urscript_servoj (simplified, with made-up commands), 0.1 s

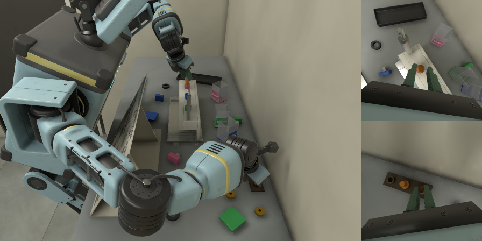R joints 111 46 -95 91 -106 51 -160, 639 -220 40, 44 25 -86, 50 -86 1, 12. L joints 150 49 -115 137 83 -92 129, 415 258 168, 32 32 -89, 71 -70 1, 26. Torso joints 395. Base. Camera 389 -760 690, 0 80 -60, 100 0 0
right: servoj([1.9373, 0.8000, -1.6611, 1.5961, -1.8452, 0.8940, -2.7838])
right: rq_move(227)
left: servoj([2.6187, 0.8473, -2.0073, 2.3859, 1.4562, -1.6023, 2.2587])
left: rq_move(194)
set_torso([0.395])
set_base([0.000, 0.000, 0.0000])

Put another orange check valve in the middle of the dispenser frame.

right: servoj([1.9506, 0.8040, -1.6553, 1.6043, -1.8346, 0.9101, -2.7850])
right: rq_move(239)
left: servoj([2.6377, 0.8513, -1.9896, 2.3816, 1.4850, -1.6158, 2.2440])
set_base([0.000, 0.000, -0.0002])
